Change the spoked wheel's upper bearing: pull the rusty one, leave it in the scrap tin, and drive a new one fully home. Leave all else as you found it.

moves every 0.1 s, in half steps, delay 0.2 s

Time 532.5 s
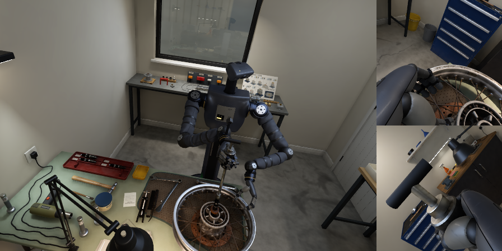C533 R572656419557508418418502443000t516552617i520556625m505537619r488545620l474565609e517703513 L602743434434558453435487575052t515487624i521420625m504420625r488420621l472417609e687712517

L463472491485550511500e504456469
L474478492488536508500
L484484495491524505500
L494490500494512502500
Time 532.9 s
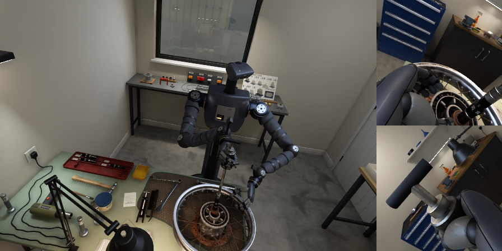C533 R572656419557509418418502443000t516552617i520556625m505537619r488545620l474565609e517702513 L590736433412546485481497598052t515487624i521420625m504420625r488420621l472417609e691703512

L499494503
hold
hold
hold
